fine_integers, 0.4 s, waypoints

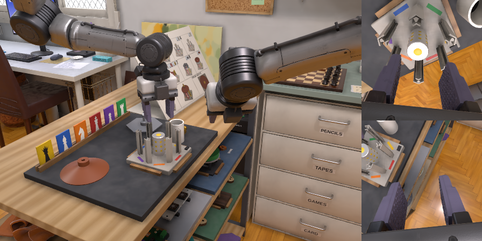R 302 -69 208, 50 46 -74, 68 -73 0, 44. L 303 132 153, 1 0 -100, 86 -51 1, 51. Base. Camera -287 -407 513, 71 56 -43, 61 -79 -2
30163,-6876,20782,-25157,-9860,-9802,4371,30339,13225,15312,27277,15467,42,5118,0,0,0

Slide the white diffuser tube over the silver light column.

30232,-6859,20756,-25160,-9862,-9808,4370,36758,14601,15194,27288,15467,8,7176,-3,6,1
